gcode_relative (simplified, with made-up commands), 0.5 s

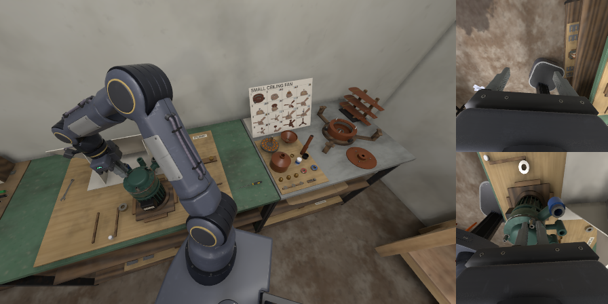R 458 -309 239, -17 0 -98, 47 -88 -8, 16. L 436 400 324, 0 -1 -100, 26 -96 1, 92. Base. Head -76 52. Camera -9 -74 792, 14 -60 -78, -97 -24 0

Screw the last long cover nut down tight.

T1 G91 G1 X0.2 Y-0.2 Z0.0 A8.8 B-4.6 C56.6 S16.1
T2 G91 G1 X0.0 Y-0.3 Z0.1
